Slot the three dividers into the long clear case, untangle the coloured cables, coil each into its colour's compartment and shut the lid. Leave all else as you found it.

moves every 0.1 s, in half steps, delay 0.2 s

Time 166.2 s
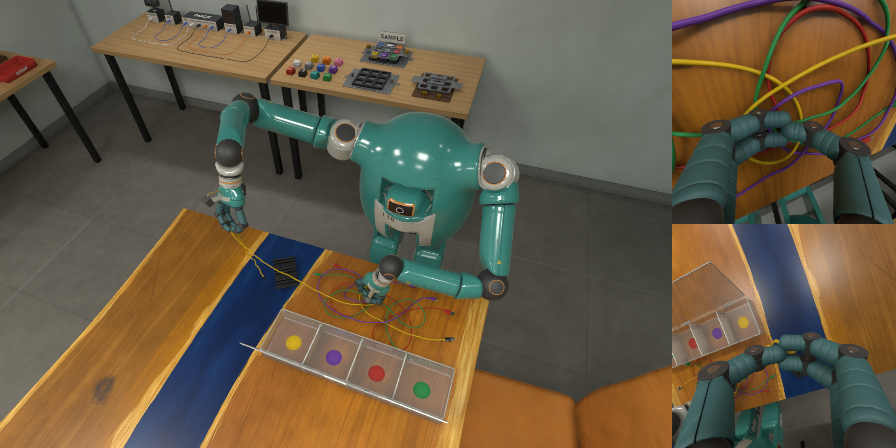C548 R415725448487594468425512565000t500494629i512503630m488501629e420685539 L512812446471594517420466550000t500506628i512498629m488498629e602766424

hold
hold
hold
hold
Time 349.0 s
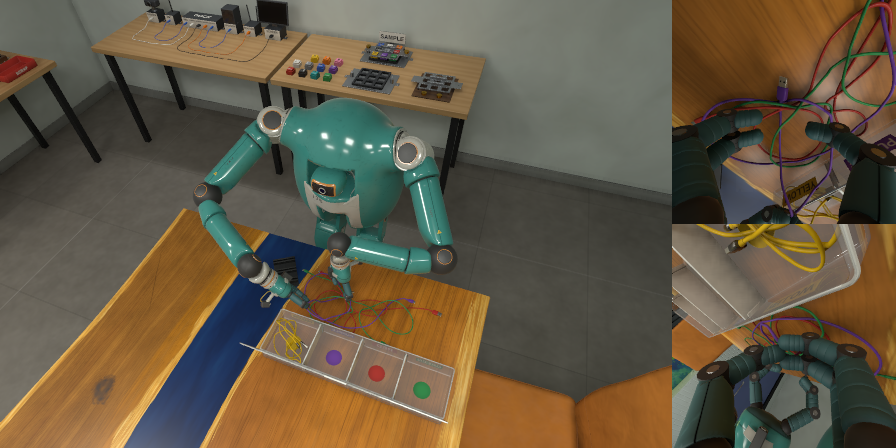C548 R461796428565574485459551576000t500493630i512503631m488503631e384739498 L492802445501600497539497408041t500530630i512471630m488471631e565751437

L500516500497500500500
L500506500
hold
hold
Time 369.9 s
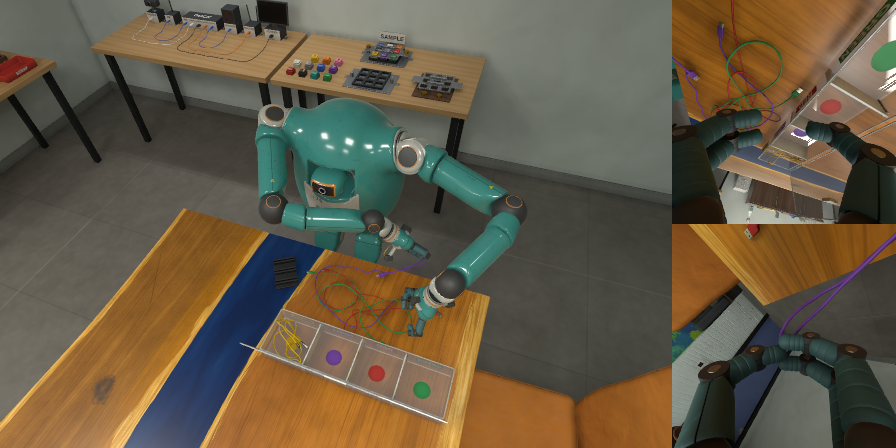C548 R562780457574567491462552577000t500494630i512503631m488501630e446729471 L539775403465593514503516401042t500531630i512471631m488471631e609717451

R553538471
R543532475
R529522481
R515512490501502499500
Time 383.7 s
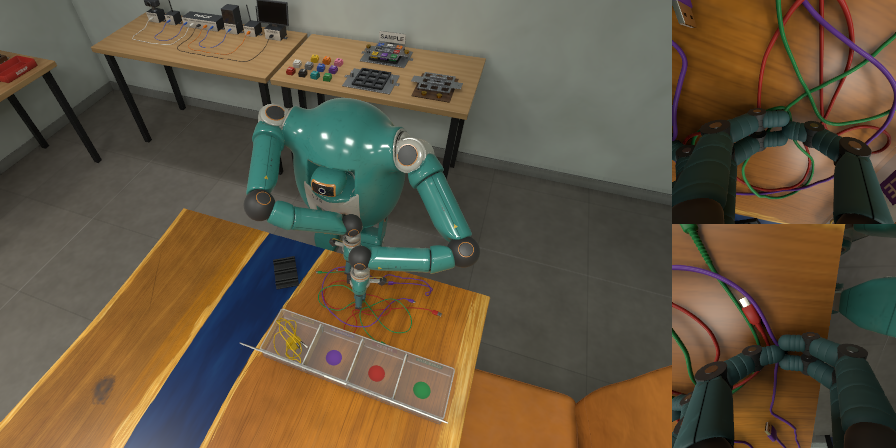C548 R500813474500600500535500594000t500492630i512503630m488502630e433722470 L506812441500600500488500401000t500507629i512497630m488497630e581747441

R500500500 L500500500m500504498
hold
hold
hold
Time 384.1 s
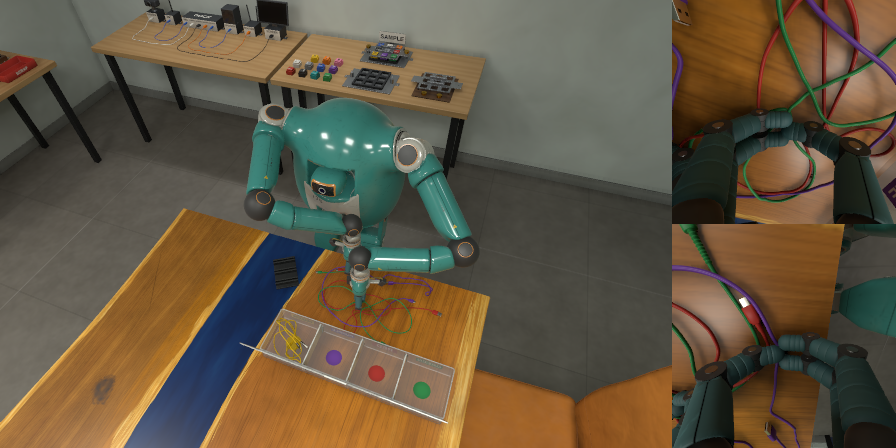C548 R500813474500600500535500594000t500492630i512503630m488502630e433722470 L506812442500600500488500401000t500506628i512500629m488498630e581747441

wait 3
Ri500494497 L501502499
hold
L500504500
hold
L500504500
hold
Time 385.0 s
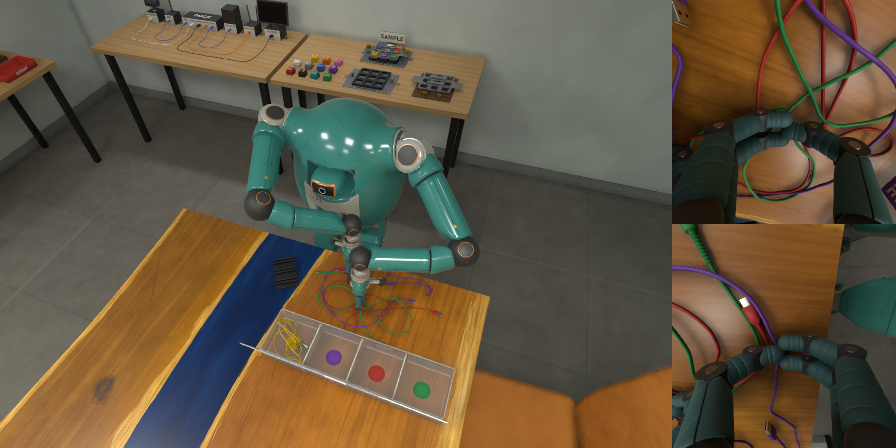C548 R500813474500600500535500594000t500492630i512503630m488502630e433722470 L506813442500600500488500401000t500506628i512500629m488499630e581747441

hold
R500498500
R500478500
R499458499
R494446497500498500500 L500504497
R489440495500494500500
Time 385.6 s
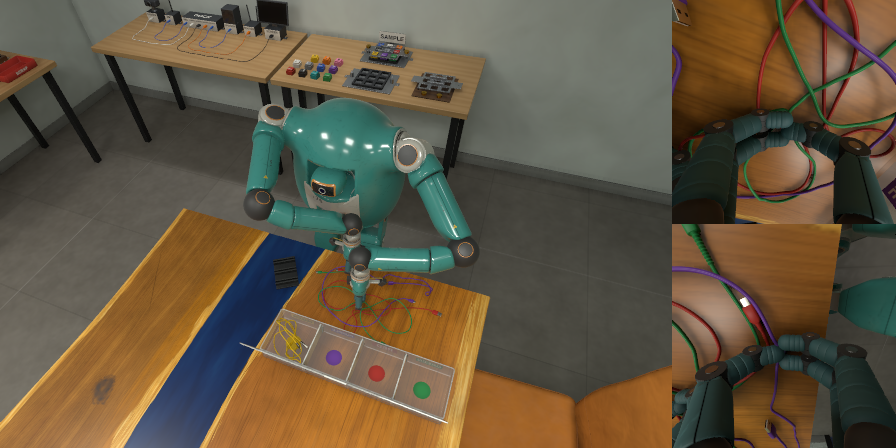C548 R500810474500600500535500594000t500492630i512503630m488502630e432719469 L506813442500600500488500401000t500506628i512500628m488499630e581747441

R477434492500474500500 L500504500
R466432489500454500500
R459432488500446500500
R456432485500444500500
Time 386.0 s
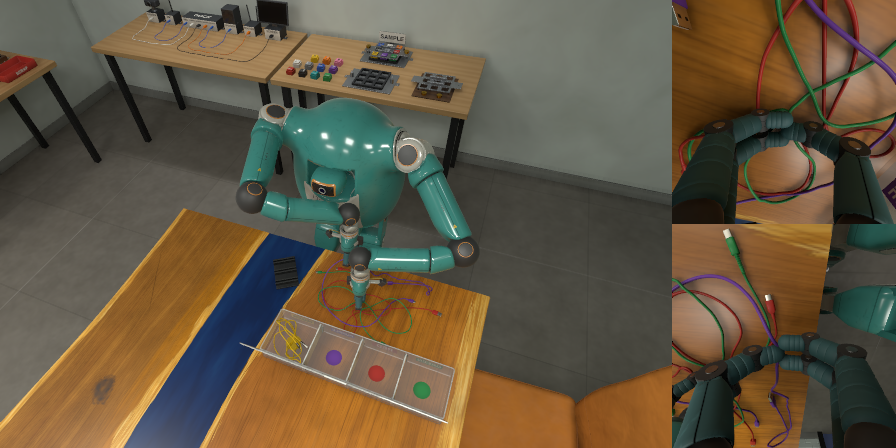C548 R496796473501600499522500598000t500492630i512503630m488502630e425709469 L506813442500600500488500401000t500506628i512500628m488499630e581747441

R453430485501442501500
R453430485500442503500e452440518
R454432484500442500500e452444523
R454430484500442500500e449454526
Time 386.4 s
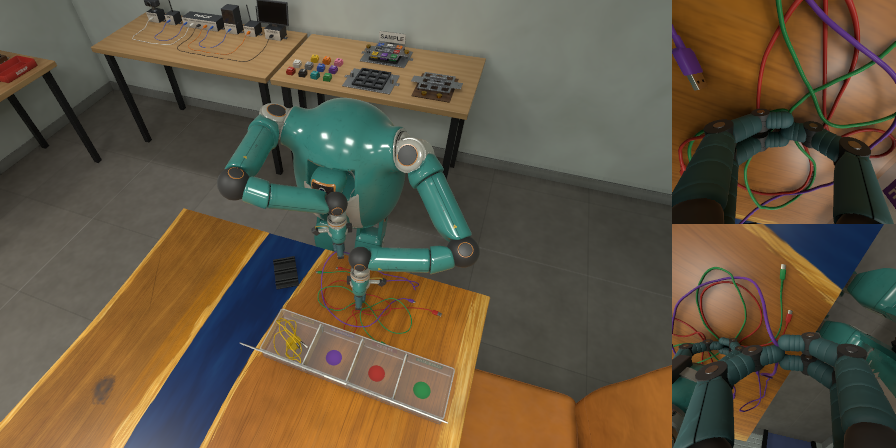C548 R486780470500600500480500598000t500492630i512503630m488502630e415696472 L506813442500600500488500401000t500506628i512500628m488499629e581747441

R454430484500442500500e451460528
R454430484500442500500
R460428484500442503500 L500504497
R464426482499442501500
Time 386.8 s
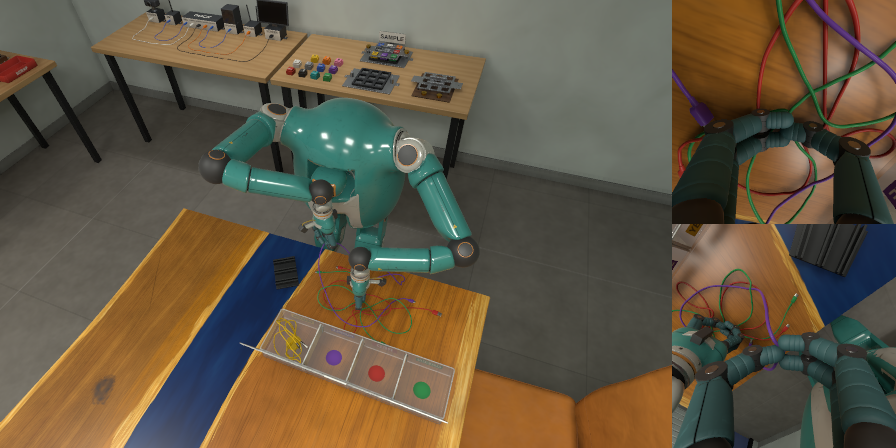C548 R476765467501600500440501580000t500492630i512503630m488502630e403687478 L506813442500600500488500401000t500505628i512501628m488500629e581747441

R469428483489444500500
R473430485479446499500
R479432485472448498500
R481432485467450496500
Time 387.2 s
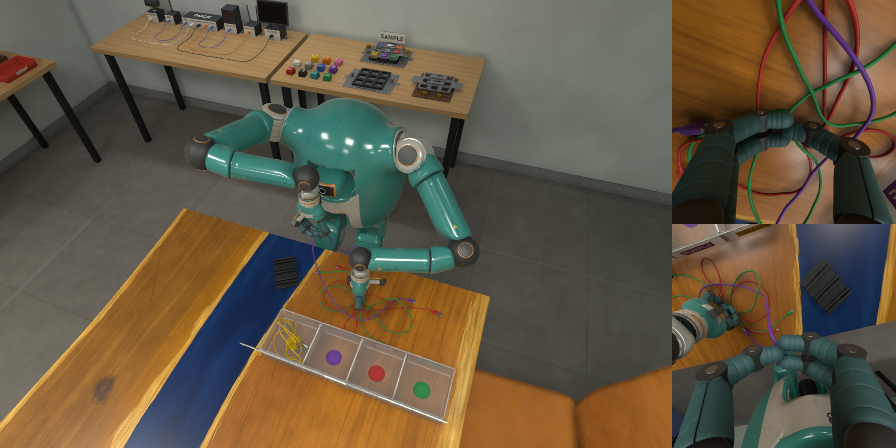C548 R469748464501600494412504547000t500492630i512503630m488502630e395680485 L506813442500600500488500401000t500505627i512500628m488500629e581747441

R484432485466450495500e454476550
R487432485467450493500e453482554
R487430485467450493500
R488430483466450495500
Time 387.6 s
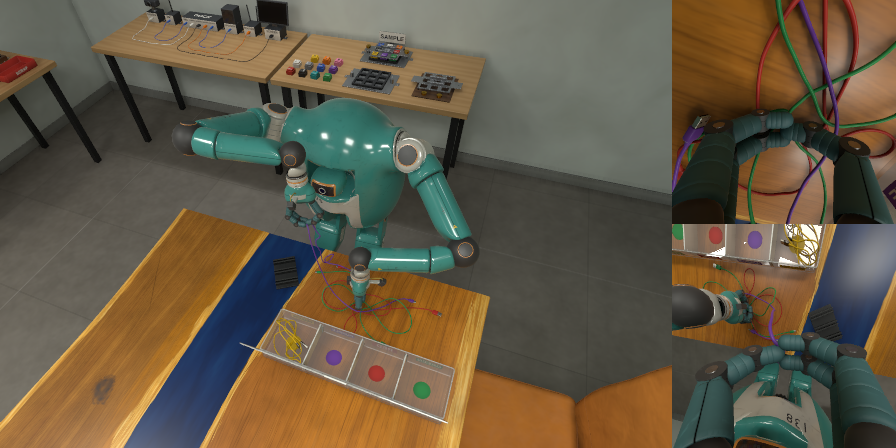C548 R465733460511595472401514508000t500492630i512503630m488502630e385675496 L506813442500600500488500401000t500505627i512500628m488500629e581747441

R488432483466452495500
R488430483466452495500
R488430483466450495500
R490432482466450495500m500493496
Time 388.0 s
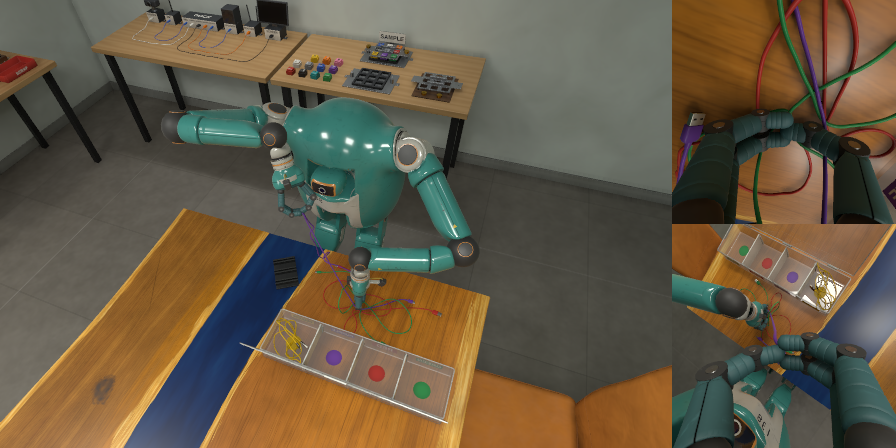C548 R463717456528585455406514468000t500492630i512502630m488502631e375676508 L506813442500600500488500401000t500505627i512500628m488500629e581747441

R490436482469452495500e469520540
R490440485472458495500t500508495
R494456489479470496500
R496476493486482497500
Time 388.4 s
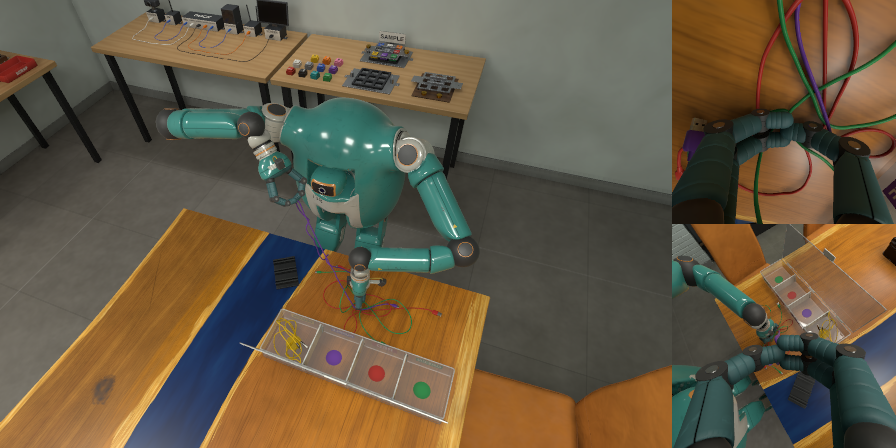C548 R461702452548572450425505434000t500492630i512502630m488502631e369681516 L506813442500600500488500401000t500505627i512500628m488500629e581747441

R499490496i500495497
hold
R501500499500498500500
hold
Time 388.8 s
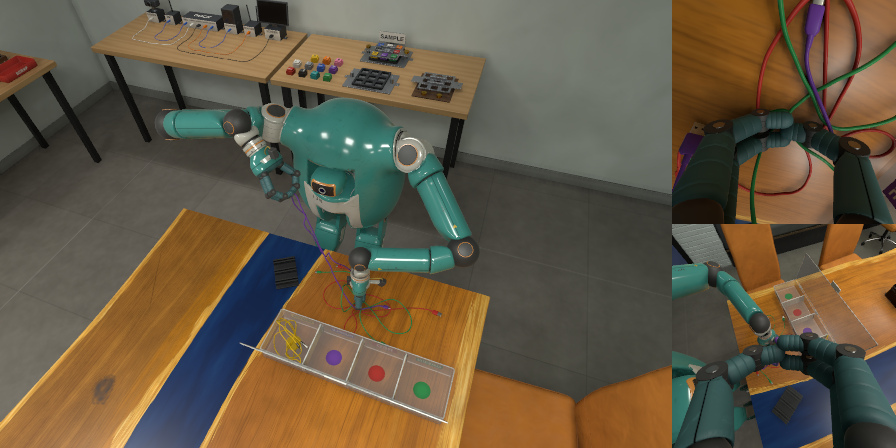C548 R460697451555567450433500426000t500492630i512501630m488502631e368682517 L506813442500600500488500401000t500505627i512500628m488500629e581747441

hold
Lt500498499
hold
hold
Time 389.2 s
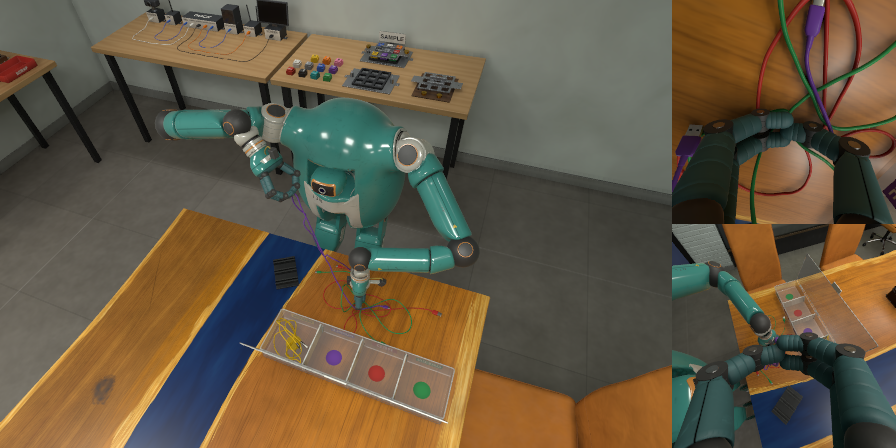C548 R460697451556567450433500425000t500492630i512501630m488502631e368683517 L506813442500600500488500401000t500505627i512500628m488500629e581747441

hold
hold
hold
hold
